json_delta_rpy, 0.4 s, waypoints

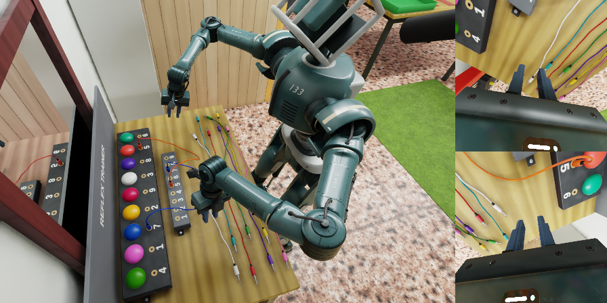R 477 -265 172, 19 -12 -97, 97 -12 21, 25. L 442 242 171, 10 13 -99, -95 -29 -13, 25. Base. Camera 511 611 930, -20 -61 -76, -96 29 2

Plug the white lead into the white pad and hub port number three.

{"right": {"position": {"x": -70.0, "y": 6.5, "z": -54.6}, "rotation": {"roll": -22.5, "pitch": 6.4, "yaw": 9.3}}, "left": {"position": {"x": -37.0, "y": 100.8, "z": -44.2}, "rotation": {"roll": 21.3, "pitch": 8.4, "yaw": -5.8}}, "base": {"forward": -0.2, "left": 0.1, "turn_left": 0.0}}
